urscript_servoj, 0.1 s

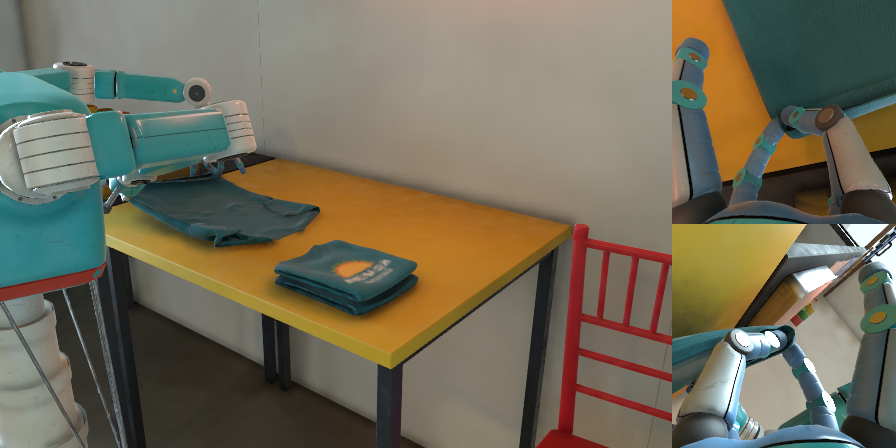R joints 93 4 -95 95 10 -24 84, 301 277 81, 9 90 -43, 3 43 90, 0, tips 0 -6 122, 75 0 122, 0 7 121, -75 0 122. L joints 73 60 -70 74 -87 73 -119, 582 348 42, 12 -13 -98, -83 -56 -3, 0, tips 0 7 122, 75 0 122, 0 -7 121, -76 0 122. Torso joints 374. Base. Camera -159 -1191 534, 55 75 -36, 81 -59 -1
servoj([1.6291, 0.0655, -1.6513, 1.6511, 0.1779, -0.4186, 1.4624]) # right
rq_move(254) # right
set_thumb([0.000, -0.006, 0.122]) # right
set_index([0.075, 0.000, 0.122]) # right
set_middle([0.000, 0.007, 0.121]) # right
set_ring([-0.075, 0.000, 0.122]) # right
servoj([1.2698, 1.0548, -1.2252, 1.2848, -1.5208, 1.2825, -2.0714]) # left
rq_move(255) # left
set_thumb([0.000, 0.007, 0.122]) # left
set_index([0.075, 0.000, 0.122]) # left
set_middle([0.000, -0.007, 0.121]) # left
set_ring([-0.076, 0.000, 0.122]) # left
set_torso([0.374])
set_base([0.000, 0.000, 0.0000])

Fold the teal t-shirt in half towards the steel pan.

servoj([1.6250, 0.0426, -1.6505, 1.6270, 0.1789, -0.4179, 1.4593]) # right
rq_move(255) # right
set_thumb([0.000, 0.000, 0.118]) # right
set_index([0.076, 0.000, 0.121]) # right
set_middle([0.000, -0.003, 0.115]) # right
servoj([1.2622, 1.0622, -1.2302, 1.2867, -1.5285, 1.2802, -2.0772]) # left
set_thumb([0.000, 0.001, 0.119]) # left
set_middle([0.000, 0.002, 0.116]) # left
set_base([0.000, 0.000, -0.0001])
